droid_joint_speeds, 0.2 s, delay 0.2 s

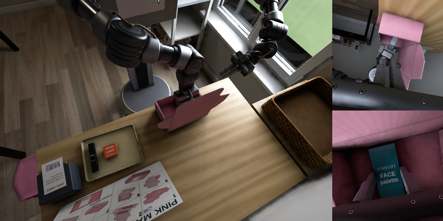R joints 92 -12 -118 79 -63 -7 2, 529 55 37, 24 0 -97, 1 -100 0, 54. L joints 71 64 -87 98 -33 45 49, 495 256 165, 0 -92 -38, 100 1 -1, 10. Torso joints 733. Base. Camera 796 -209 720, -38 22 -90, 42 91 4

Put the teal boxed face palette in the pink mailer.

[0.00, -0.01, 0.00, -0.02, 0.00, 0.00, -0.01, 0.38, 0.00, 0.00, 0.00, 0.00, 0.00, 0.00, 0.00, 0.91, 0.000, 0.000, 0.000, 0.00]
